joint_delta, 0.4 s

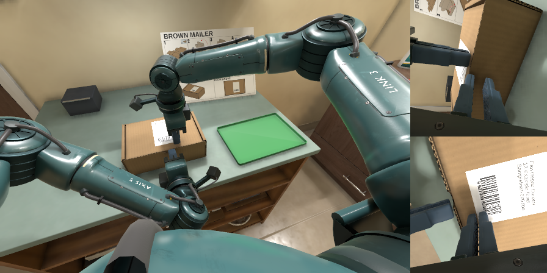R joints 101 21 -107 91 99 -76 -22, 480 -55 90, 4 1 -100, 100 0 4, 4. L joints 84 -2 -123 113 9 -110 37, 434 -33 68, 97 0 -26, -26 -1 -97, 14. Torso joints 353. Base. Head -18 45. Camera 107 -25 463, 67 -22 -71, -31 -95 0

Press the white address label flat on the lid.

R545533513517539467478515 L557614575638596528455526 T501 E501500
